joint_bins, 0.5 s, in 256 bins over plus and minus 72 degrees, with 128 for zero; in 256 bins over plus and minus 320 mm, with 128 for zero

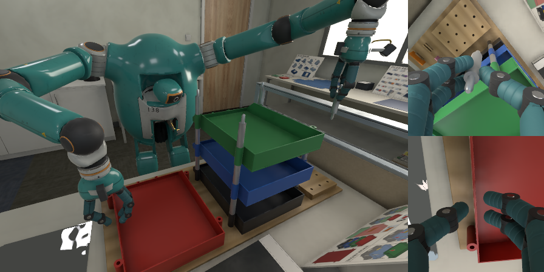R joints 84 55 -71 82 88 -80 -53, 545 -206 100, -1 6 -100, -13 99 7, 16, tips 0 -17 145, 12 16 147, -12 16 146. L joints 113 69 -82 53 -80 106 -29, 566 423 370, -3 4 -100, 79 -61 -5, 5, tips 0 11 144, 12 -11 146, -12 -12 146. Torso joints 459. Base. Camera 947 -125 516, -83 32 -46, 35 94 2

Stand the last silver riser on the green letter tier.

128 128 128 128 128 128 128 32 128 128 128 128 128 128 128 128 128 130 124 130 139 131 128 144 0 128 128 128 128 128 128 128 128 128 128 128 128 128
